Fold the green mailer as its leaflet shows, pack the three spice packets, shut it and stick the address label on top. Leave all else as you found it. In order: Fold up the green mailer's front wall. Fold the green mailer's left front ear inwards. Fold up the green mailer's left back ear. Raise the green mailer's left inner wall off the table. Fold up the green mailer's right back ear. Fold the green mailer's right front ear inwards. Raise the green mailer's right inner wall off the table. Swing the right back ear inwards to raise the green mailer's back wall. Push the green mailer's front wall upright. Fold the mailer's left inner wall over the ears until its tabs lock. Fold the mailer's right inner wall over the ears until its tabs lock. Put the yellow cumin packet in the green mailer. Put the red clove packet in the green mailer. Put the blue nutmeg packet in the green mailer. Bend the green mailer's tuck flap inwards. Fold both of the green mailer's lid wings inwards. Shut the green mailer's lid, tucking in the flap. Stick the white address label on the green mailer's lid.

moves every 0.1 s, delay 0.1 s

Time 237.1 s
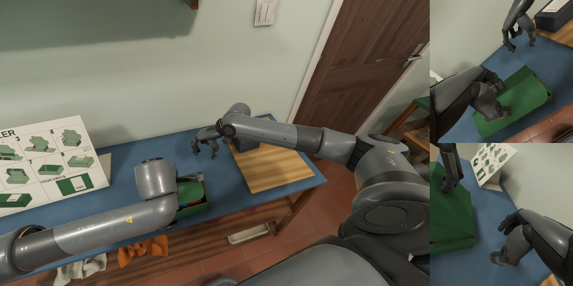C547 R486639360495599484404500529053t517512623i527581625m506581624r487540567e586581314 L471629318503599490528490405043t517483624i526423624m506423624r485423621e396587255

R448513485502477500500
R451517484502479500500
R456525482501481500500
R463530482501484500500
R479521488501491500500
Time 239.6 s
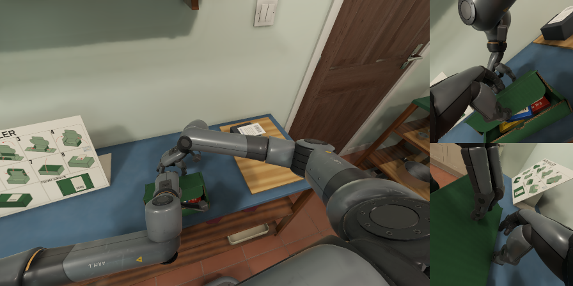C547 R462653345502599487401500489053t516512624i527581625m506581624r487540567e563590318 L469638321493597525526526407046t516485624i526423624m506423624r485423621e396592250

Rt503501500 L502519491515500504500t501496500r500502500
L502516493512500503500t501494500i500503500m500502500r501506500
L501510497506500502500t501493500i500504500m500503500
Lt501493499
Lr500501500
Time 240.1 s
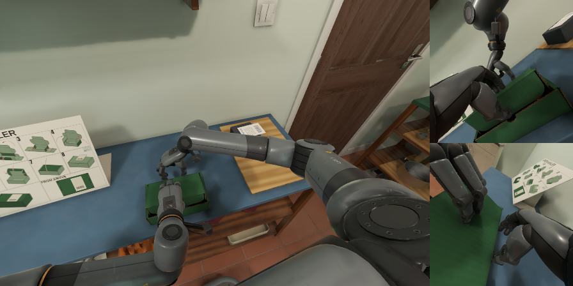C547 R462653345502599487401500489053t516512624i527581625m506581624r487540567e563590318 L470643319488590541525543413046t516485624i526423625m506422625r485426621e398597247

Rt503501500 L500502500
hold
L499502499497500499500t500496500i500502500m500502500e498497502
L498502497492500497500t500501500i500501500m500501500e496495501
Rt503502500 L498502495488499496500i500499500m500499500r500499500
L498502495485499496500t500501500i500498500m500499500r500498500
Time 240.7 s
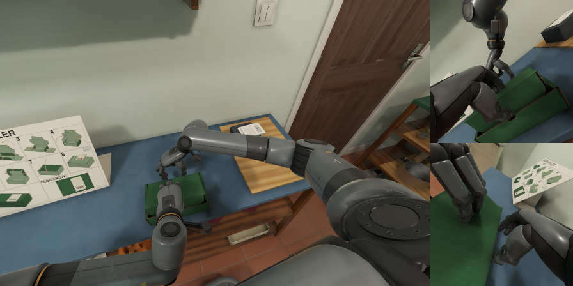C547 R462652345502599487401500489052t518513624i527581625m506581624r487540567e563590318 L470643317491594533526534410051t516489624i526422625m506420625r485425621e396595247

L499504494484500496500t501500500i500498500m500499500r500498500
L500504494483500495500t500502500i500498500m500499500r500497500
R500500500t500500499 L501504494483499495500t500507500i501491500m500493500r499488500e499495504
Rt498499500 L501504494483499495500t500510500i501486500m500490500r499485500e499494506
L501504495484500495500i501490500m500490500
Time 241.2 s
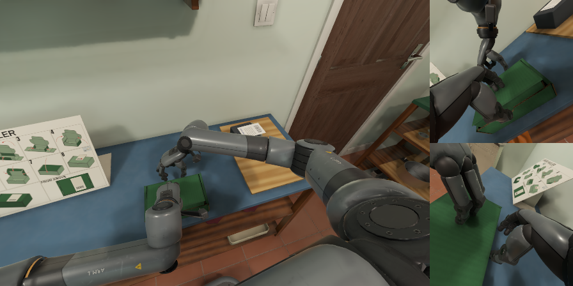C547 R462653345502599487401500489051t519514623i527581625m506581624r487540567e563590318 L471645313499600504528504404066t516494624i527412625m506411625r484414622e396593248

L501504496485500496500i500496500m500493500
R502490504 L501503497488500497500i500501500
R505472511e506485507 L501503498493500498500
R513459514e513479508 L500503498497500499500m500501500
R522456511e521479505 Lm500503500
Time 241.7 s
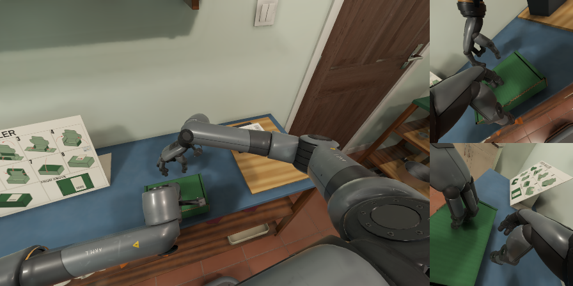C547 R464643348501599487401500489052t517513624i527581625m506581624r487540567e567585320 L471646311504599488527487405077t517498624i528409625m506402624r483408621e396592249

R522467506 L500499499m500505501
R511484503 L500492499m500506501
L500479500m500504501
L499467501m500502500
L500471501e497490507
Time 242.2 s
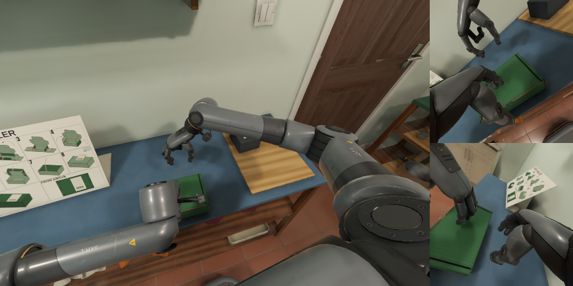C547 R470634350502599487401500489052t517513624i527581625m506581624r487540567e572581320 L471636311504599487527487405074t517498624i528409625m506408625r483408621e395590250

L501484500
hold
hold
hold
hold
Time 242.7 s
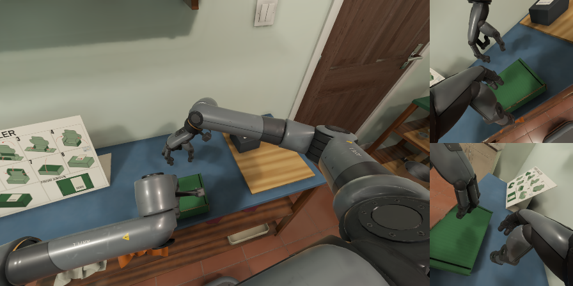C547 R470634350502599487401500489052t517513624i527581625m506581624r487540567e571581321 L471634311504599487527486405073t517498624i528409625m506409625r483408621e395588252

hold
L500500500 B500500496
B500500488
B500500478
R502500500 B500500469
B500500461
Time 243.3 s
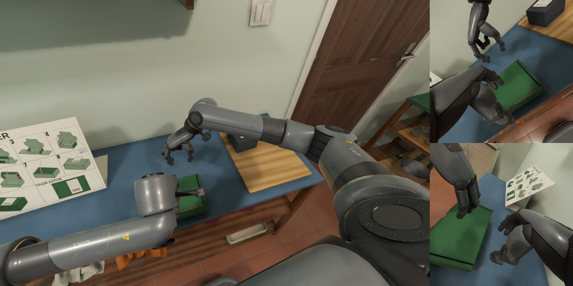C547 R470634350502599487401500489052t517513624i527581625m506581624r487540567e573581320 L471634311504599487527486405073t517498624i528409625m506409625r483408621e395588253

B500500454
L501500500 B500500448
R501500500 B500500442
L501500500 B500500436
B500500430
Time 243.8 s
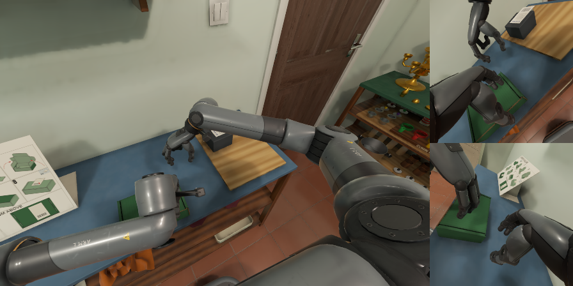C547 R471634350502599487401500489052t517513624i527581625m506581624r487540567e575581319 L472634311504599487527486405073t517498624i528409625m506409625r483408621e396589254

B500500425
B500500422
B500500419
B500500417
R501499500 B500500416
